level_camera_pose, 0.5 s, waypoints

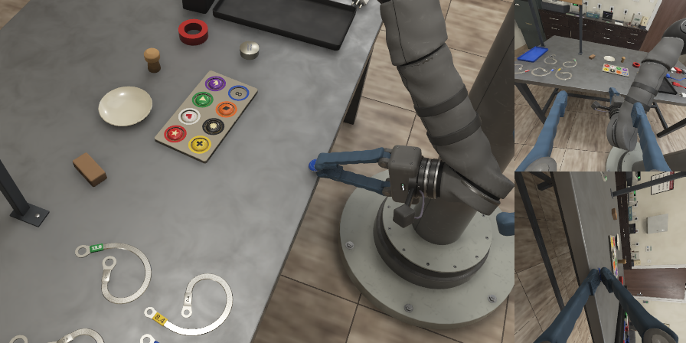R 126 757 550, -90 29 34, -27 -96 9, 3. L 326 544 377, -82 46 35, 39 -1 92, 124. Camera 776, 1 82 58, 100 -1 0
R532689387410529534473404509003 L581636344418546535539499592124

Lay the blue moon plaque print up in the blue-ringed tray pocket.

R521682399418551527451414514000
